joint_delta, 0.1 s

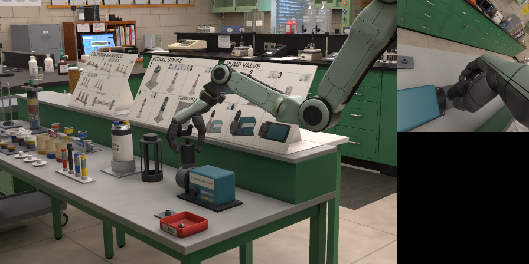R joints -2 24 88 20 -80 -33, 700 100 158, 1 -1 -100, 81 59 0, 49, tips 19 22 149, 31 90 150, 8 90 150, -13 48 79. Torso joints 738. Base. Camera -402 1423 578, 61 -76 -21, -78 -62 -2

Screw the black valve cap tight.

R528549418602443313501t500499500m500500500r500500500 B500500500
